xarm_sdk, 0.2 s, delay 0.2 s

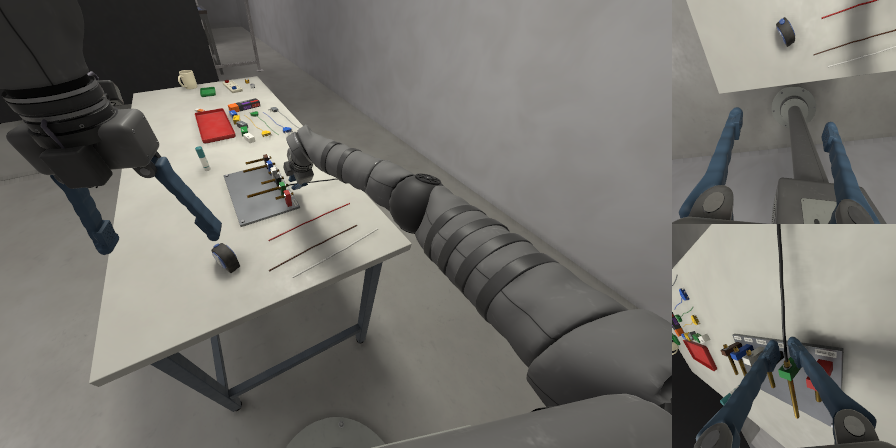R 820 5 908, 55 17 -82, -79 -24 -57, 14. L 372 186 1165, 0 0 -100, 0 -100 0, 124. Camera 100 -14 1428, 69 -12 -72, -17 -99 0
right.set_servo_cartesian([819.7, 5.1, 907.6, -145.2, 0.2, -73.2])
right.set_gripper_position(95)
left.set_servo_cartesian([372.0, 185.7, 1165.3, 179.9, 0.0, 0.1])
left.set_gripper_position(850)

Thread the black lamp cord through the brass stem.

right.set_servo_cartesian([822.8, -8.9, 905.5, -144.1, 1.6, -73.2])
